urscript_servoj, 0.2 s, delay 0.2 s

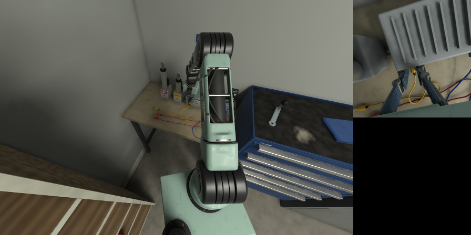R joints 10 51 1 84 -5 41 26, 616 -108 56, 7 -5 -100, -53 -85 1, 22. Torso joints 385. Camera -7 120 713, 60 -12 -79, -20 -98 0
servoj([0.1764, 0.8952, 0.0206, 1.4616, -0.0860, 0.7088, 0.4531])
rq_move(214)
set_torso([0.385])

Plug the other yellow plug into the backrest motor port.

servoj([0.1684, 0.8626, 0.0169, 1.4907, -0.0864, 0.7063, 0.4609])
rq_move(203)
